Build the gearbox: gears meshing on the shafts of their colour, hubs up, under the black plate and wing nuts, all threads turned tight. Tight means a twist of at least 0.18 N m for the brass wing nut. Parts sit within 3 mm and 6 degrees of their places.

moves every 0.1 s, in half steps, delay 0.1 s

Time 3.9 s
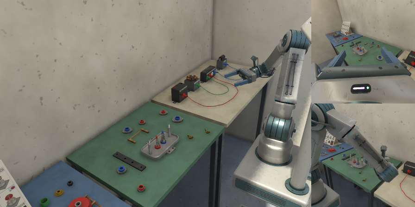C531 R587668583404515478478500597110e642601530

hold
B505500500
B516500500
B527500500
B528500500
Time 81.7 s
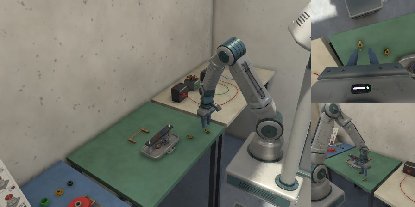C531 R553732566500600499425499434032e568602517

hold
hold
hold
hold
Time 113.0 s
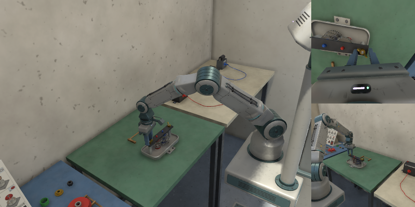C531 R470722523500600500459500409034e539622489

R500498500500500500466
hold
R499500496
hold
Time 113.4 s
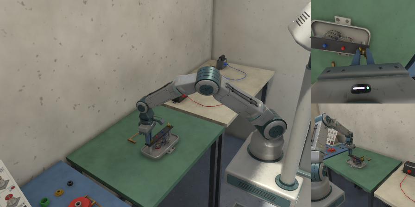C531 R470722523500600500459500409016e539622489

R499500496499506502500
R499500498499534502500
R499500498500564500500e493510475
R499500498500582500500
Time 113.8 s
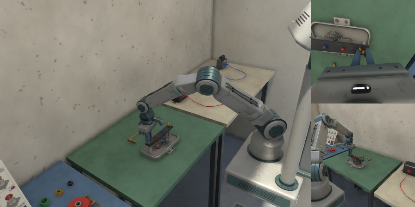C531 R470722523500600500451500413016e539622489

R499500498500586500500
R499502498500586500500
R499502498500584500500
R499502498500574500500
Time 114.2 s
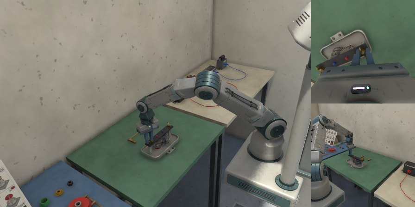C531 R470722523500600500410500455016e537624483

R499502498500560500500e494514479
R499502498498538501500
hold
hold
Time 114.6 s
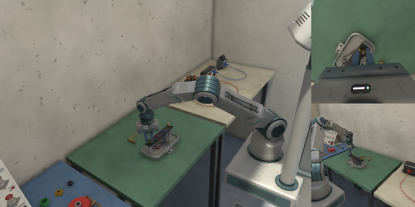C531 R470722523500600500400500495016e536627480

hold
hold
R500500500500500500500
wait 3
R500500500500500500518
hold
